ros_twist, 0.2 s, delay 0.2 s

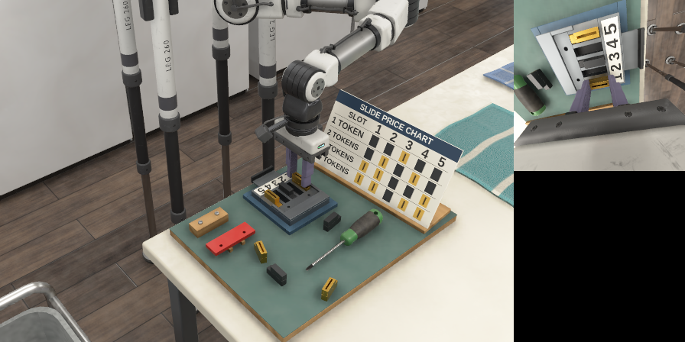R 645 -103 62, 1 -1 -100, -99 -15 -1, 33. Camera 1483 -721 915, -66 41 -63, 52 85 0

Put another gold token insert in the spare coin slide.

twist: {linear: {x: 0.001, y: -0.001, z: -0.024}, angular: {x: 0.00, y: 0.00, z: 0.00}}
gripper: {position: 0.000}
